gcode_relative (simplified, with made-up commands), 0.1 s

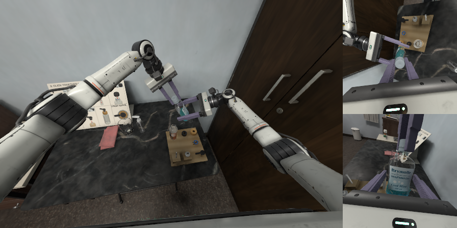R 590 -82 879, 11 89 -45, 99 -9 7, 96. L 586 -53 970, 2 -45 -89, -35 83 -43, 33. Base. Head -4 48. Camera 149 -5 1348, 67 -4 -74, -7 -100 0

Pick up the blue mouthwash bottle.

T2 G91 G1 X0.0 Y0.0 Z0.0 A0.0 B0.0 C0.0 S24.0
